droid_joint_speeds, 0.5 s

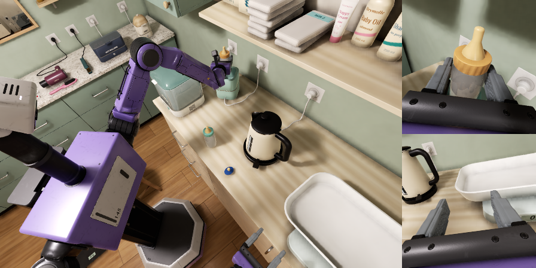R joints 70 51 93 100 10 0 66, 629 -65 144, 63 75 -18, 76 -64 0, 72. L joints 153 29 -33 102 -108 -67 -18, 415 743 248, 9 98 -18, 100 -9 0, 55. Torso joints 760. Camera 555 -156 878, -24 54 -81, 97 17 -18

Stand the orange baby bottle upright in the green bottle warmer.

[0.00, 0.00, 0.00, 0.00, 0.00, 0.00, 0.00, 0.23, -0.22, 0.09, 0.07, -0.05, -0.06, -0.08, 0.21, 0.52, -0.001]
